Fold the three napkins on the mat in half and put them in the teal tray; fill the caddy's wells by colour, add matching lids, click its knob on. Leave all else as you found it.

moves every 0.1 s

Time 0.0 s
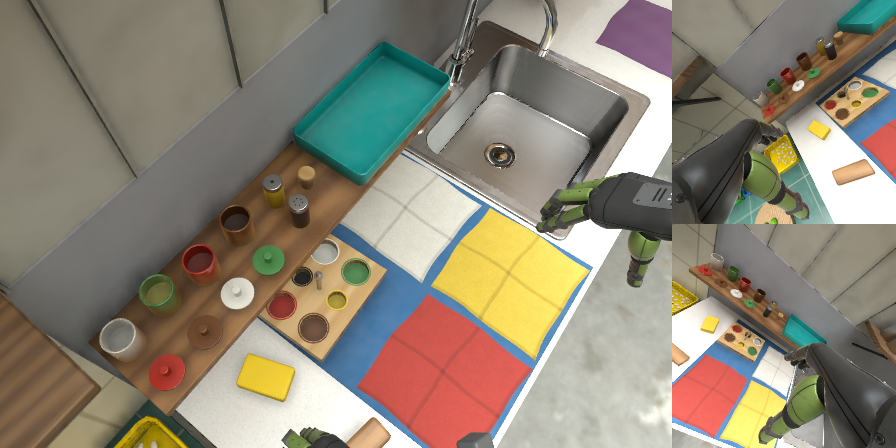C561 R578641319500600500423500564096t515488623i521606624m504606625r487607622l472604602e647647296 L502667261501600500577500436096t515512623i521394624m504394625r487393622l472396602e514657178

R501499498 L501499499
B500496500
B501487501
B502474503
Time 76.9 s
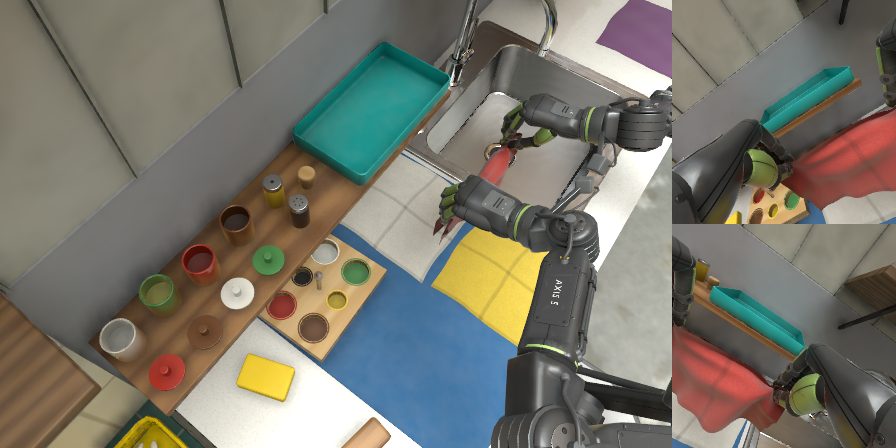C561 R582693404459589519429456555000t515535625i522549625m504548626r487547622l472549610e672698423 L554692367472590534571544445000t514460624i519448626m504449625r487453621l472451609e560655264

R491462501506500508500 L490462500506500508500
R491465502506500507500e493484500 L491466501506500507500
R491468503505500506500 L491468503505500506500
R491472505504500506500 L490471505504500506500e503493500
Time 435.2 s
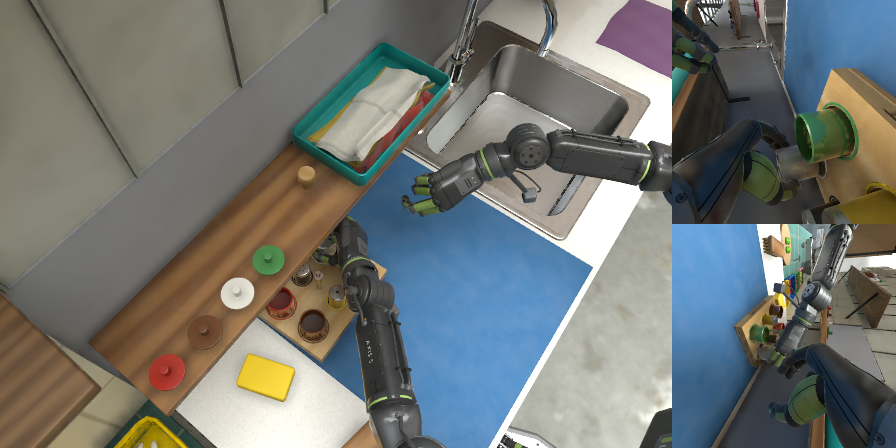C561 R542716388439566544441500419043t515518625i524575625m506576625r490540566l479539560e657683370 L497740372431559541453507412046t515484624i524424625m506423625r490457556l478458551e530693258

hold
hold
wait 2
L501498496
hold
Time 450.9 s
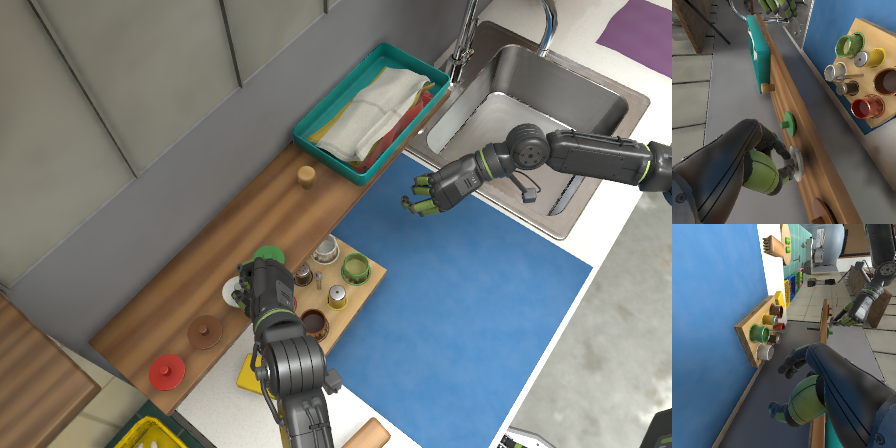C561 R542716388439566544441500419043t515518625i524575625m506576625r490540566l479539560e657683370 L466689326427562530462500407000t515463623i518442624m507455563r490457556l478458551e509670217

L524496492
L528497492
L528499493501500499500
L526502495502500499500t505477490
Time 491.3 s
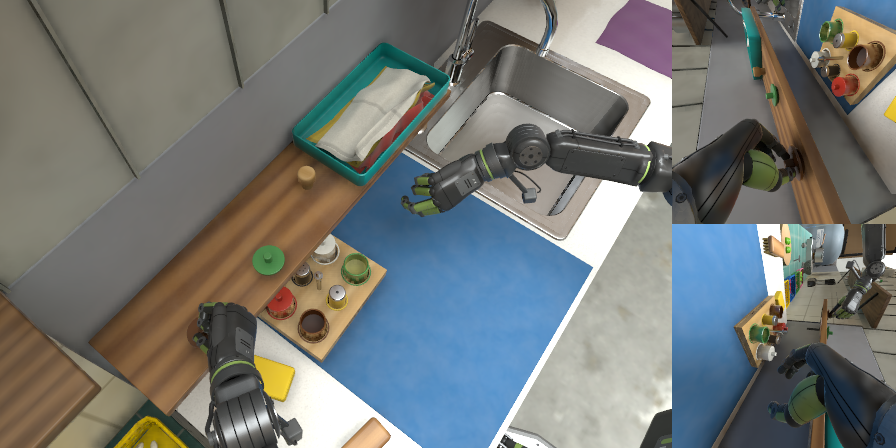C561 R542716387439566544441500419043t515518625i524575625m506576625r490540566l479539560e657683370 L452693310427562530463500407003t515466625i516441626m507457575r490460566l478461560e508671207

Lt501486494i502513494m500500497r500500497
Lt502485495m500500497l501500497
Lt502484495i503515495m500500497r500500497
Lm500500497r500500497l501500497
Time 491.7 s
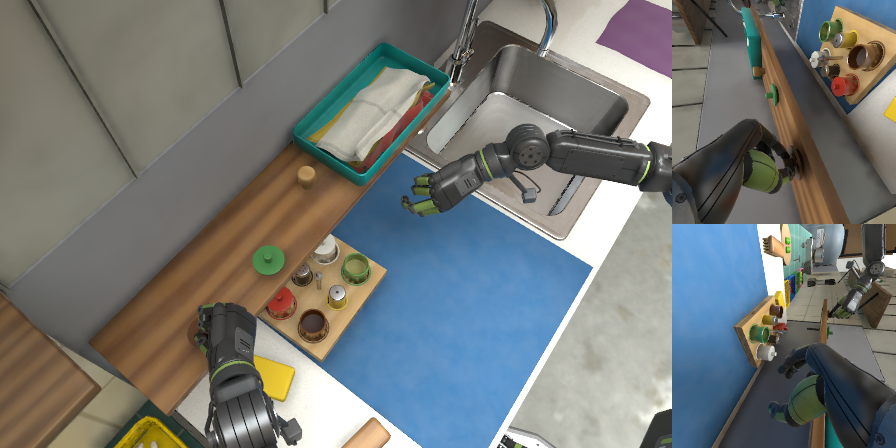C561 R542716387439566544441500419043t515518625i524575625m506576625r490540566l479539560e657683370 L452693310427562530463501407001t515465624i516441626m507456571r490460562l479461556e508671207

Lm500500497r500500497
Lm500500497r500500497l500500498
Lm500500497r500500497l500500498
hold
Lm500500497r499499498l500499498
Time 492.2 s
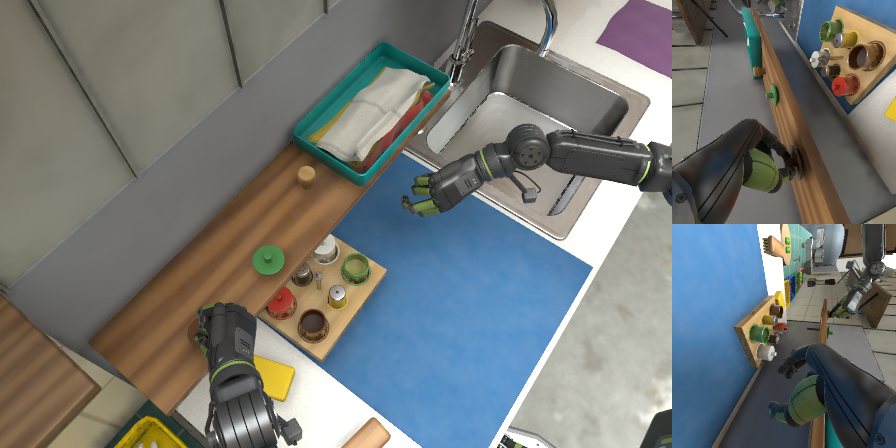C561 R542716387439566544441500419043t515518625i524575625m506576625r490540566l479539560e657683370 L452693310427562530463501407001t515464624i517441626m507456567r491460558l479461553e508671207

hold
L501500499
Lt502485495m500499498r500498499l500499499
hold
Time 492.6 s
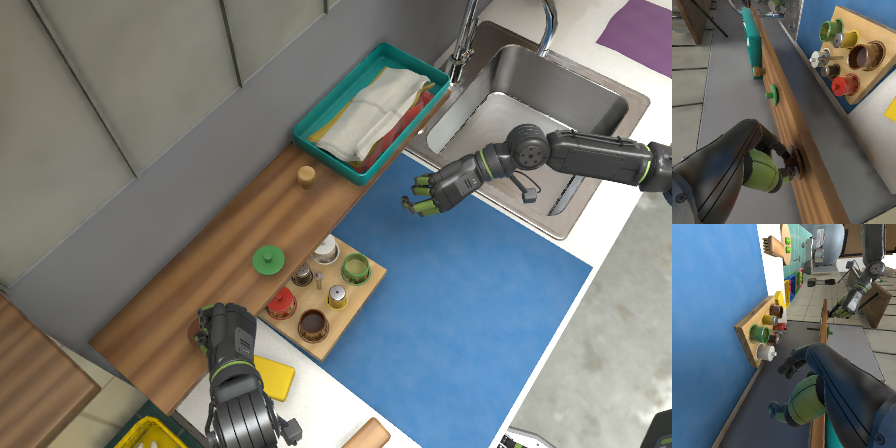C561 R542716387439566544441500419043t515518625i524575625m506576625r490540566l479539560e657683370 L452693310427562530463501407001t515465624i517441626m507456563r490458556l478459551e508671207

hold
L502498499
L503495498
L504493498
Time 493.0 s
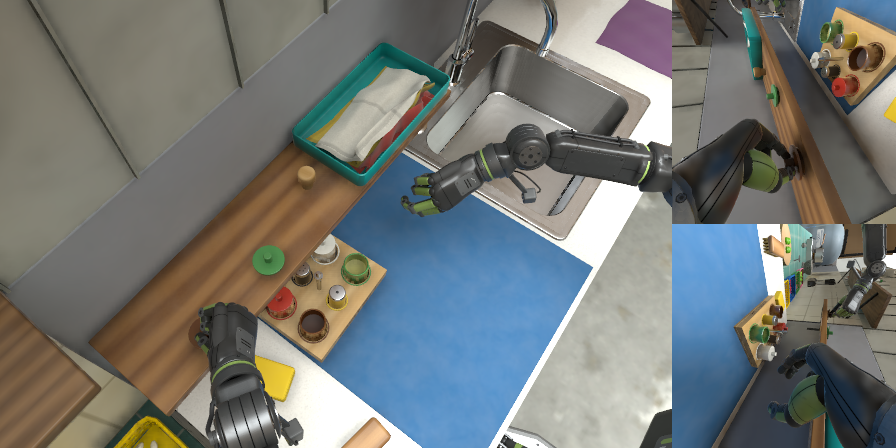C561 R542716387439566544441500419043t515518625i524575625m506576625r490540566l479539560e657683370 L453692310427562530463500407001t515465624i517441626m507455563r490458556l478459551e508671206

L504491497
L504491497
L503493498
hold
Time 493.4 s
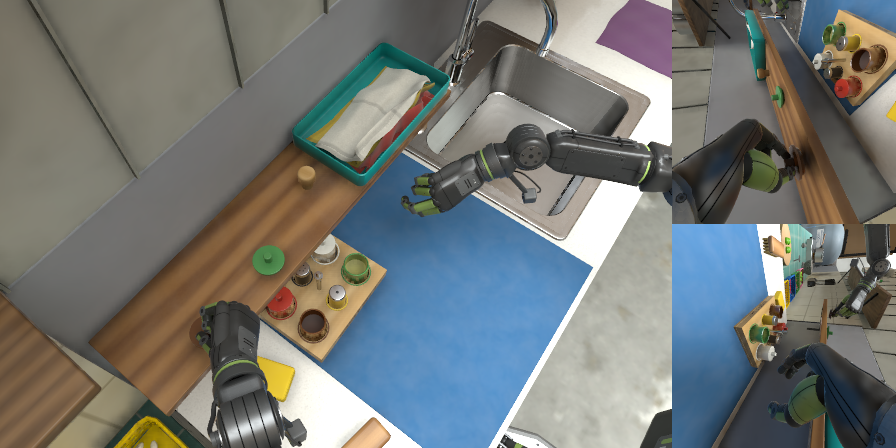C561 R542716387439566544441500419043t515518625i524575625m506576625r490540566l479539560e657683370 L454689310427562530463500407001t515465624i517441626m507455563r490458556l478459551e508670206

L501497499
hold
hold
L509498496
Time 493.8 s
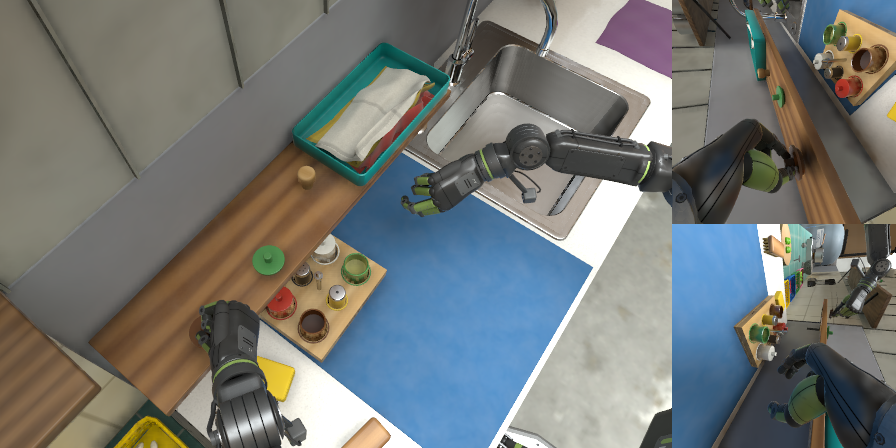C561 R542716387439566544441500419043t515518625i524575625m506576625r490540566l479539560e657683370 L454689310427562530463501407001t515465624i517441626m507455563r490458556l478459551e508670206

L517497493e501494489
L522496492
L526497492
L526500493
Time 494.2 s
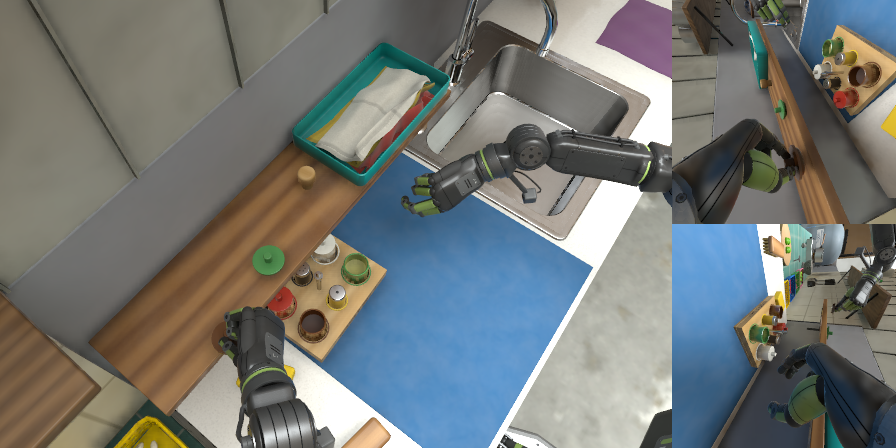C561 R542716387439566544441500419043t515518625i524575625m506576625r490540566l479539560e657683370 L464688307427561530463501407001t515465624i517441626m507455563r490458556l478459551e509667200

L524502495t503485495l500499500
L523504497
L521506498
L519508500
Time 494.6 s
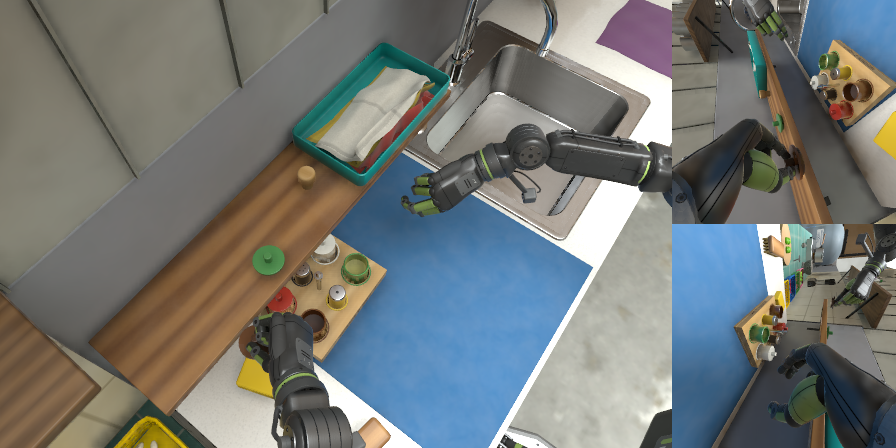C561 R542716387439566544441500419043t515518625i524575625m506576625r490540566l479539560e657684370 L473690306427562530463501407002t516465624i517441626m507455563r490458556l478458551e509668196

L518509502
L516511505500502500500
L514513508500504500500
L513516509500506499500
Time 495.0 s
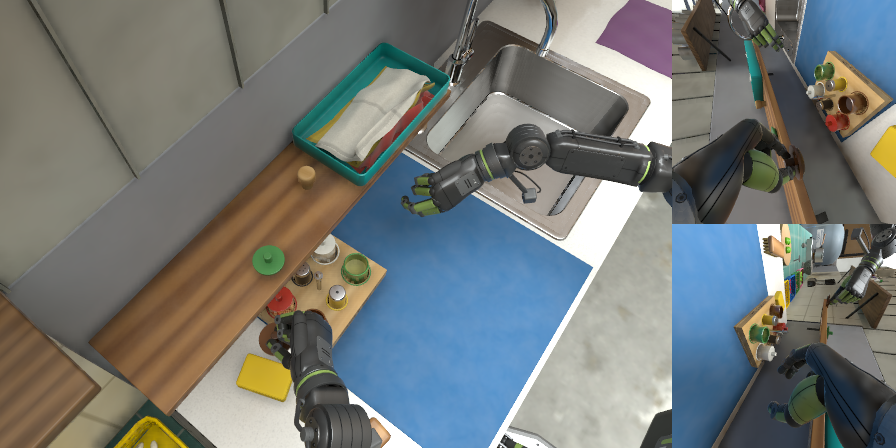C561 R542716387439566544441500419043t515518625i524575625m506576625r490540566l479539560e657684370 L480696309429562533459501409002t516465624i517441626m507455563r490457556l478458551e509670197

L513519510500508499500
L513522510501509500500
L513522509501509500500e499507505
L512521509501507500500
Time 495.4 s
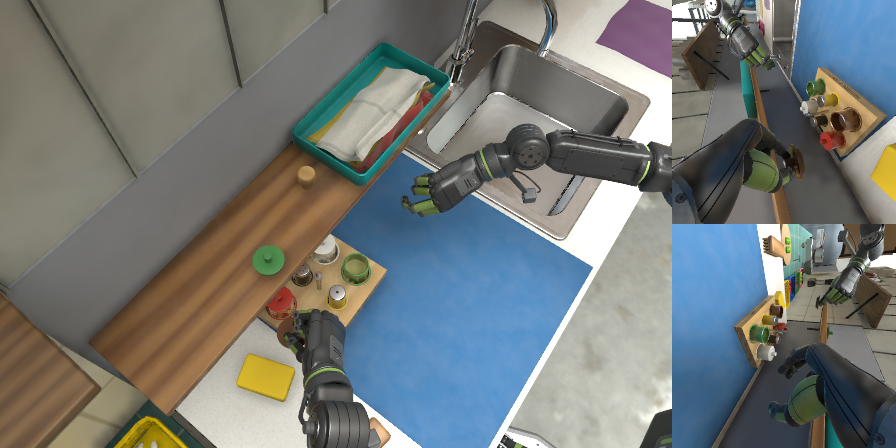C561 R542716387439566544441500419043t515518625i524575625m506576625r490540566l479539560e657683370 L486706314434562542447502415002t516465624i517441626m507455563r490457556l478458551e508673199

L510520510501505500500
L510522511
L508521511
L506521512
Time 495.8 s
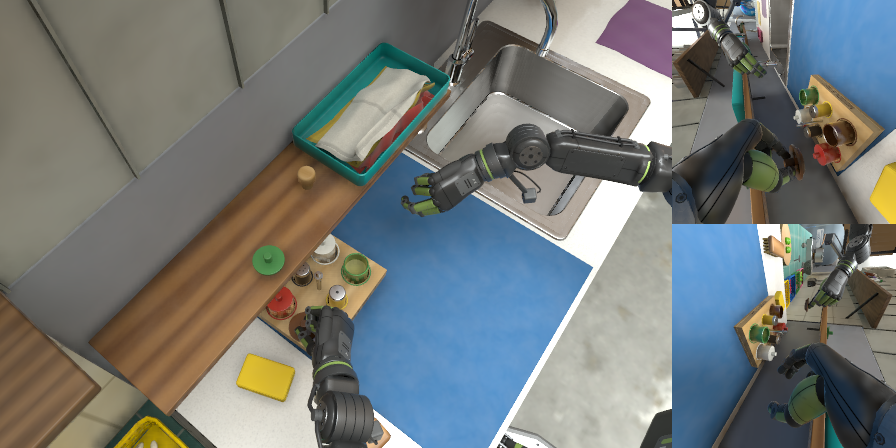C561 R542716387439566544441500419043t515518625i524575625m506576625r490540566l479539560e657683370 L489716320435562544445502417002t516465624i517441626m507455563r490457556l478458551e508678203

L506521513
L505521512
L503519511
L503517509
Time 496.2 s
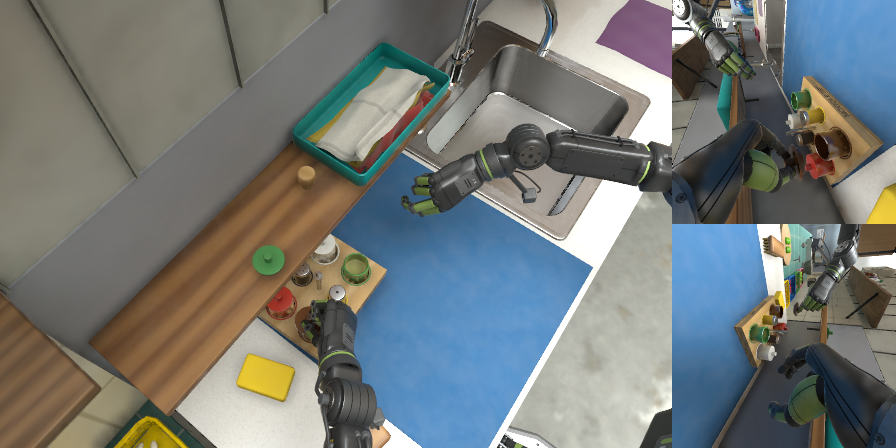C561 R542716387439566544441500419043t515518625i524575625m506576625r490540566l479539560e657683370 L491725326435562544445502417002t516465624i517441626m507455563r490457556l478458551e508684209

L502515506
L502513504
L501511503
L502510502
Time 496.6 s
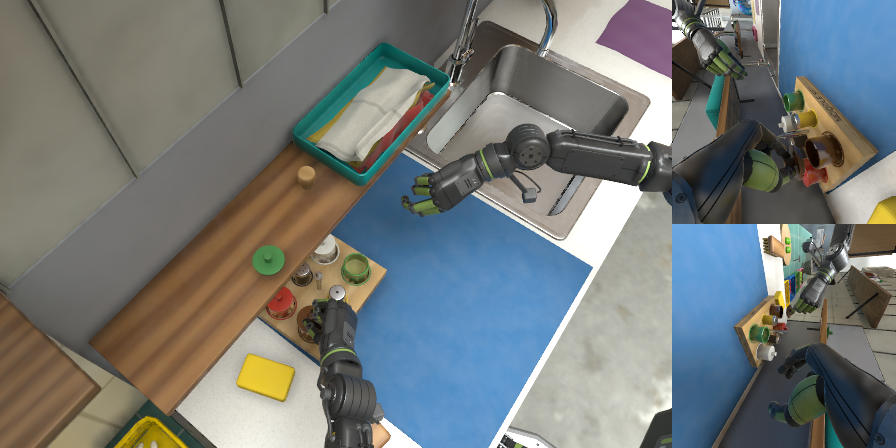C561 R542716387439566544441500419043t515518625i524575625m506576625r490540566l479539560e657683370 L491731328435562544445502417002t516465624i517441626m507455563r490457556l478458551e508689212

L501509501
L501509501
L501507500
L501504500
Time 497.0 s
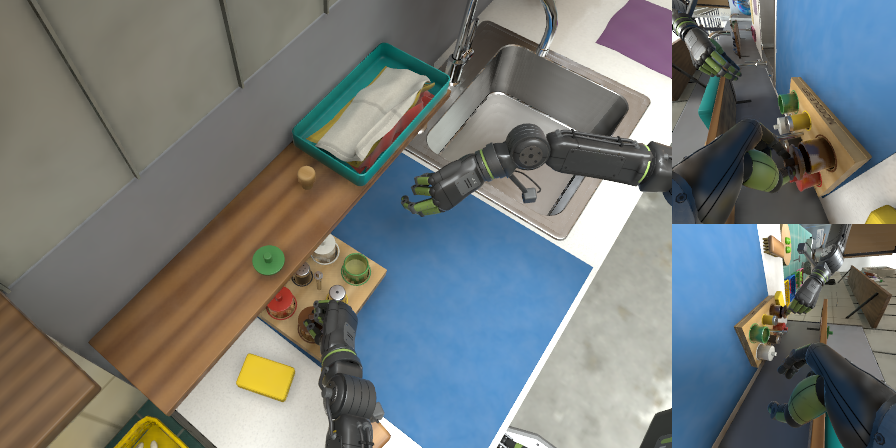C561 R542716388439566544441500419043t515518625i524575625m506576625r490540566l479539560e657683370 L492735329435562544445502417002t516465624i517441626m507455563r490457556l478458551e509691213

L501502500
L501501499
hold
hold
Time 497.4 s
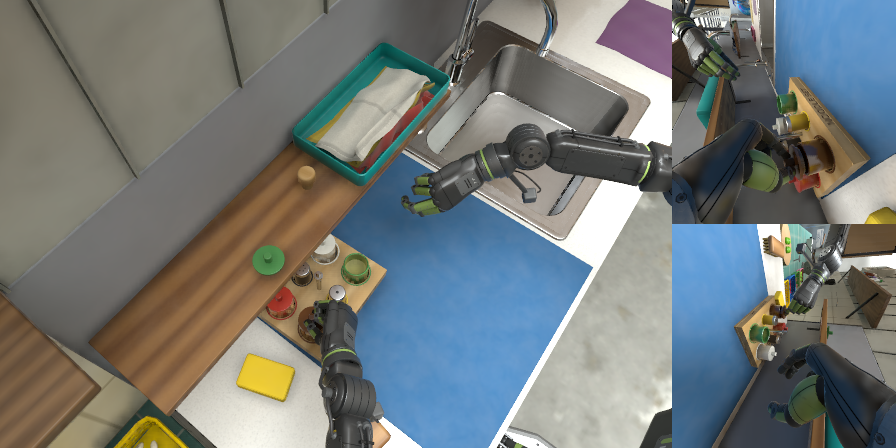C561 R542716388439566544441500419043t515518625i524575625m506576625r490540566l479539560e657683370 L492736329435562544445502417002t516465624i517441626m507455563r490457556l478458551e509692214

Lt504485495i501515494
hold
hold
hold
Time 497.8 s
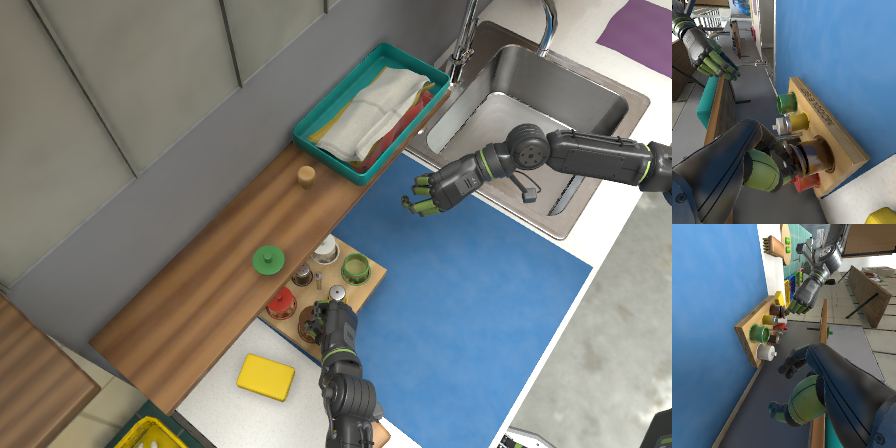C561 R542716387439566544441500419043t515518625i524575625m506576625r490540566l479539560e657683370 L492736329435562545445502417002t518465625i516442625m507455563r490457556l478458551e509692214

L500498498t500485495i502514495
hold
hold
hold
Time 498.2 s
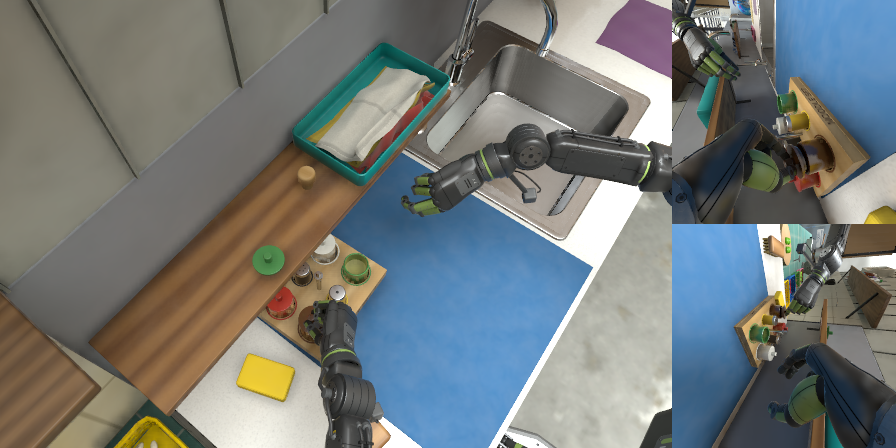C561 R542716387439566544441500419043t515518625i524575625m506576625r490540566l479539560e657683370 L492736329435562545445502417002t518465625i516442625m507455563r490457556l478458551e509692213

L501499499498500501500
L501499500497500502500
L502500500495500504500
L502500500494500505500
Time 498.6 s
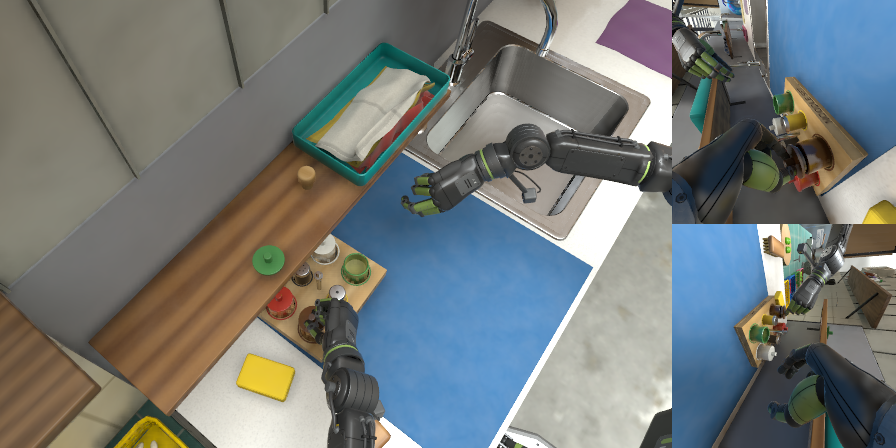C561 R542716387439566544441500419043t515518625i524575625m506576625r490540566l479539560e657683370 L492736329433562541445495417002t518465625i516442625m507455563r490457556l478458551e509690215

L501499500495500504500
L501500499496499503500t499485495
L501501498
L501501498
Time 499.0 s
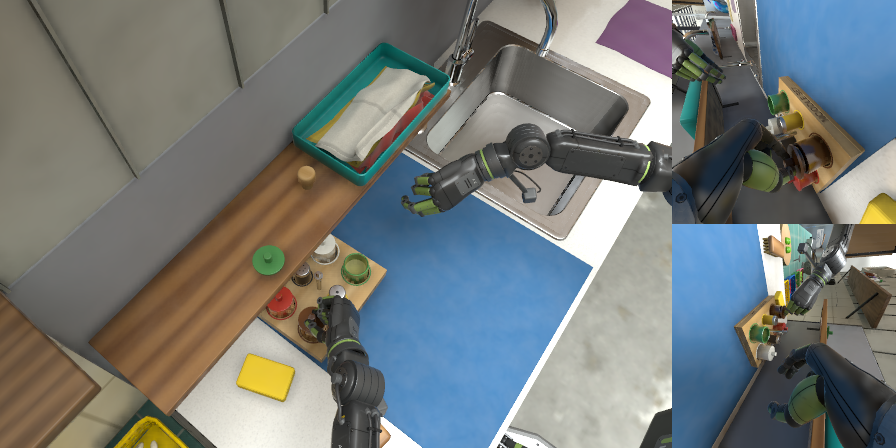C561 R542716388439566544441500419043t515518625i524575625m506576625r490540566l479539560e657683370 L492737329430561537446489417002t516465625i516442626m507455563r490457556l478458551e509689218

L500502498
L500502499
L501503499
L501503498
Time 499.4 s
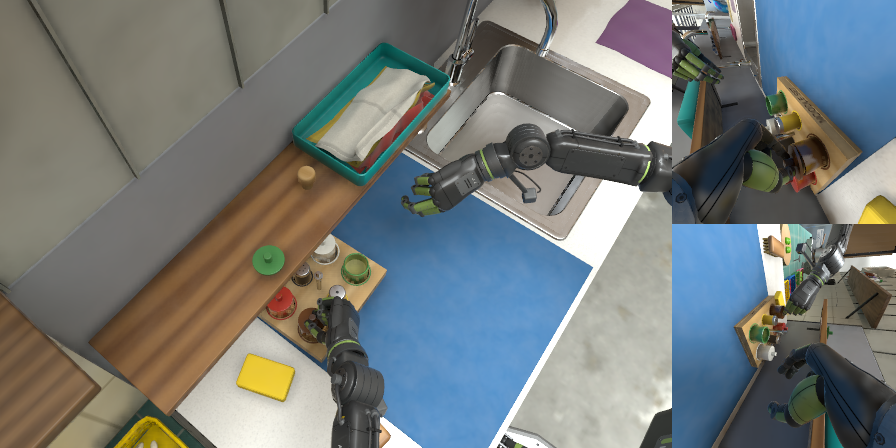C561 R542716387439566544441500419043t515518625i524575625m506576625r490540566l479539560e657683370 L492738330430561537446489417002t516465624i516441626m507455563r490457556l478458551e509690218

L500502498
L500502498
L500503498
hold
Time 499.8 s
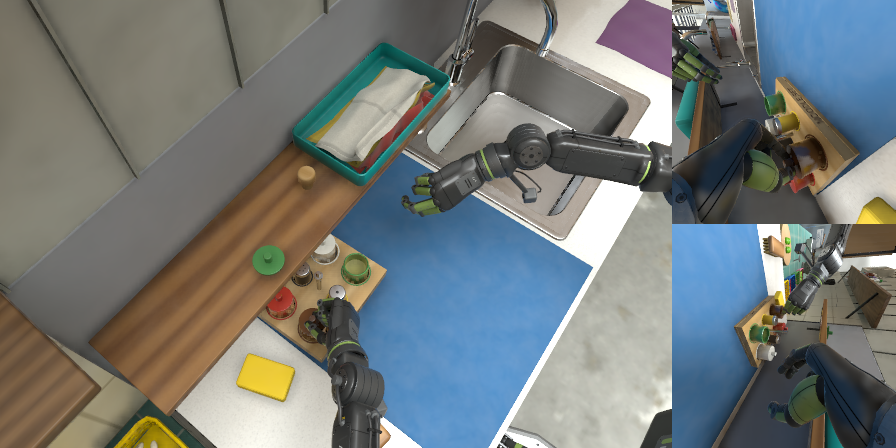C561 R542716388439566544441500419043t515518625i524575625m506576625r490540566l479539560e657683370 L492739329430561538446489417002t516465625i516442626m507455563r490457556l478458551e510691218

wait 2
Lt500489496i502511496
Lt500496499i501504499
Lt500501500i500499500
Lt500503500i500496500
Lt500504500i499495500
Lt499506500i499492500m500501505r500501502l501502502
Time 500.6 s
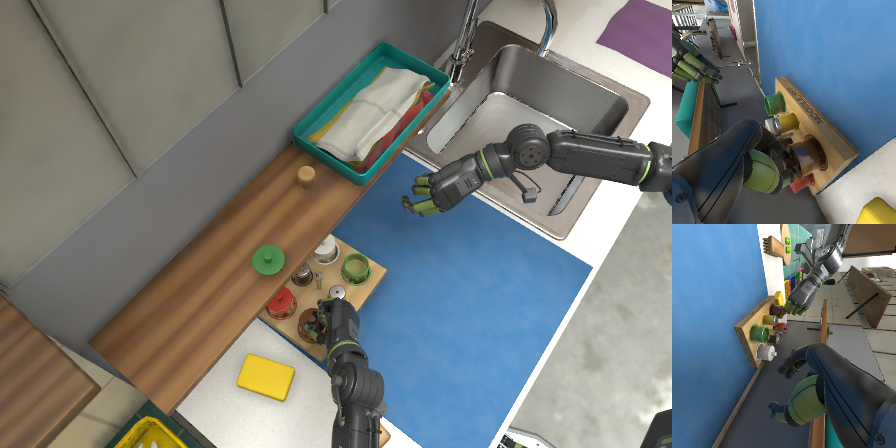C561 R542716387439566544441500419043t515518625i524575625m506576625r490540566l479539560e657683370 L492739329430561538446489417006t516469625i516439625m507455563r490457556l478458551e510691218

Lt499504500i499492500m500501504r500502506l500501503
Lm500501508r500500505l501502505
Lt500502499i500493500r500501503l500501503
L501498499t500502500i500494501m499499504r500500502
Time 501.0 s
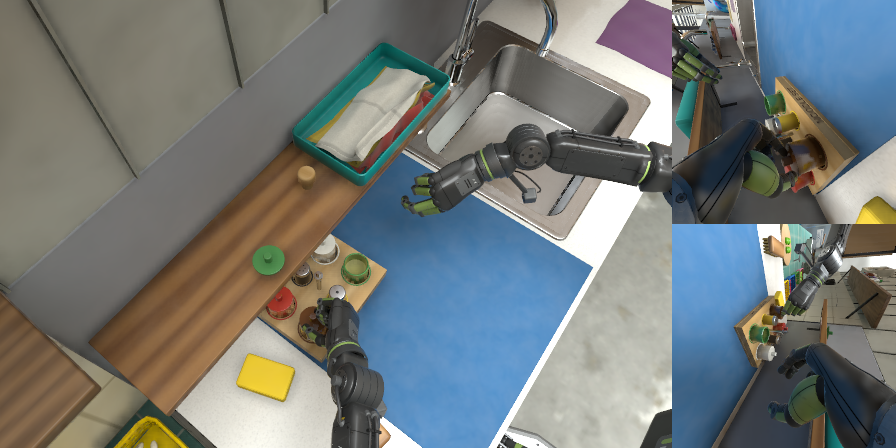C561 R542716387439566544441500419043t515518625i524575625m506576625r490540566l479539560e657683370 L492739329430561538446489417013t515473625i515432625m507457571r490459562l479460556e510691218

L501496499t500504500i500493501m499500502r500500502l500500502
L501492498m500500502r500500502
L502488498i500499500m500500502r500500502
L503485497i500503500r500500502l500500502
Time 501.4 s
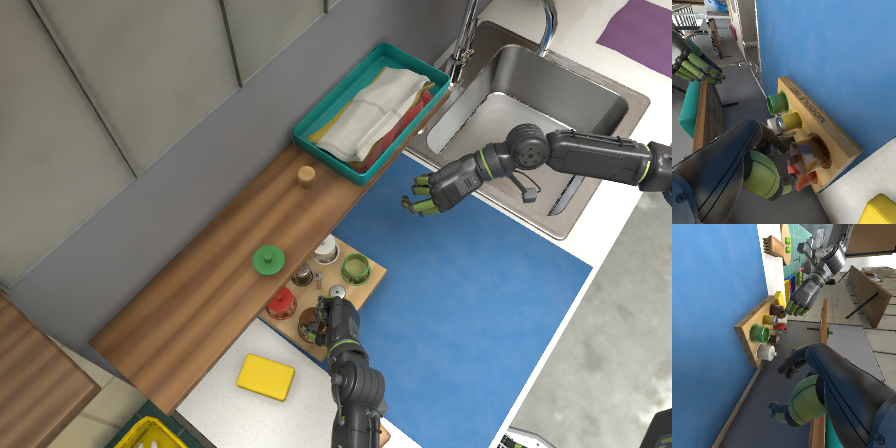C561 R542716388439566544441500419043t515518625i524575625m506576625r490540566l479539560e657683370 L492737329430561537446489417020t515476625i515426626m506457573r490459564l478460558e509689217

L504482496t500502500i500503500r500500502e499487499
L505480496r500501501l501500501
L505480497t500501500
L504487497
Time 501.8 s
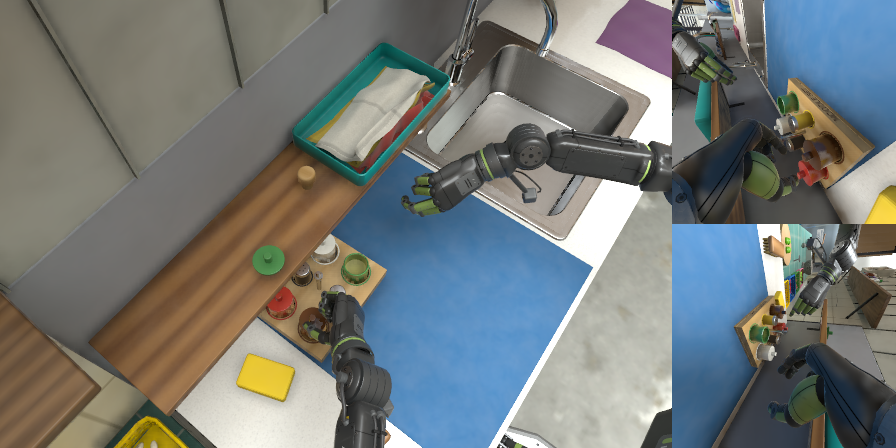C561 R542716387439566544441500419043t515518625i524575625m506576625r490540566l479539560e657683370 L494730328430561538446489417021t515478624i515428626m506457574r490460566l479461559e509684216

hold
hold
hold
L502488499501498500500
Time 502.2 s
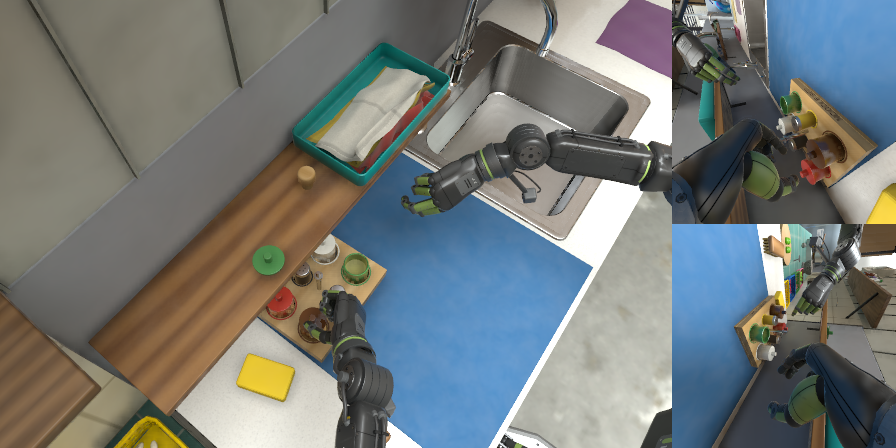C561 R542716388439566544441500419043t515518625i524575625m506576625r490540566l479539560e657683370 L494727328430561537446489417021t515478624i515428626m506457574r490460566l479461559e509684216

L503477499502496499500
L503472500503493498500
L503472500504490497500
L504471500505489498500
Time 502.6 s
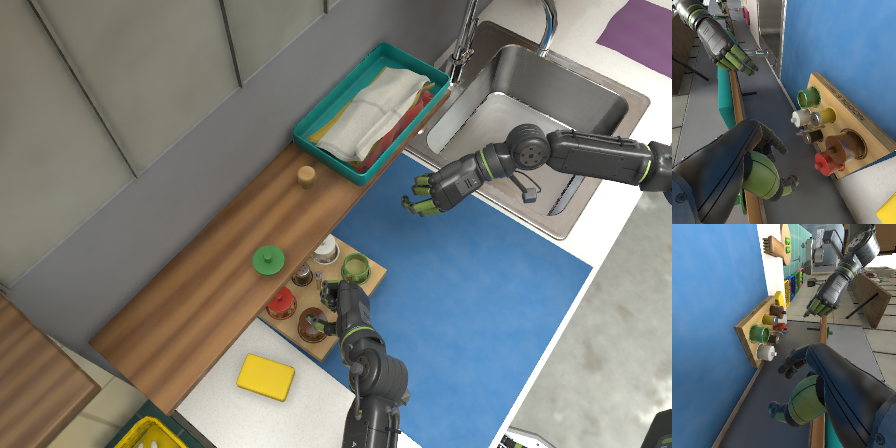C561 R542716387439566544441500419043t515518625i524575625m506576625r490540566l479539560e657683370 L495715328428561532456495410021t515478624i515428626m506457574r490460566l479461559e509681217

L503471500505489498500
L503472500504491498500
L502472500502494499500
L500471501501497500500e502483507
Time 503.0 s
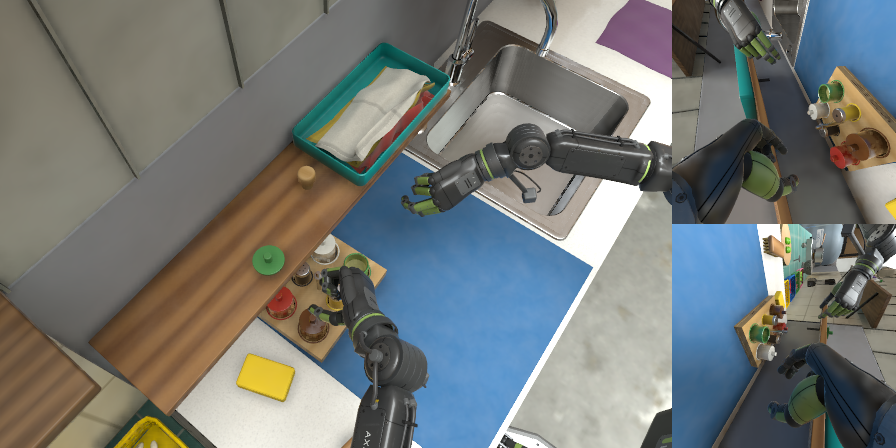C561 R542716388439566544441500419043t515518625i524575625m506576625r490540566l479539560e657683370 L496703329426562526467500406021t515478624i515428626m506457574r490460566l479461559e509677219

L498471502
L495471504
L493471506
L492478506
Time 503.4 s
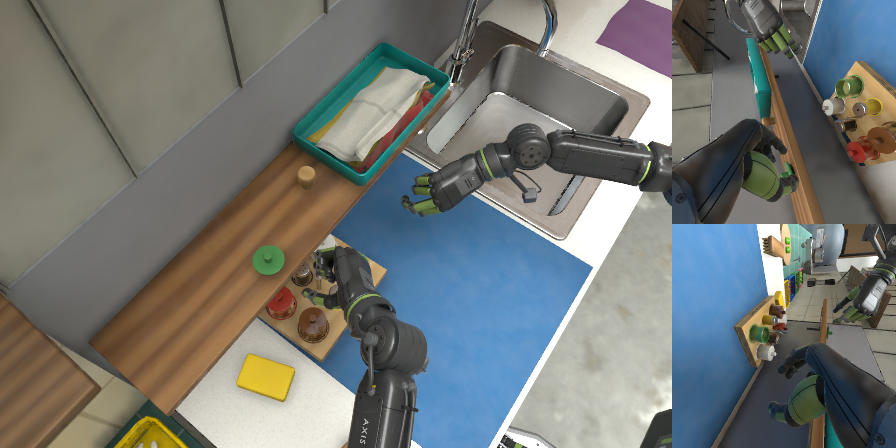C561 R542716388439566544441500419043t515518625i524575625m506576625r490540566l479539560e657683370 L493691332426562526467500406021t515478624i515428626m506457574r490460566l479461559e510670222

L491485507
L489492507
L488497506
L487499506
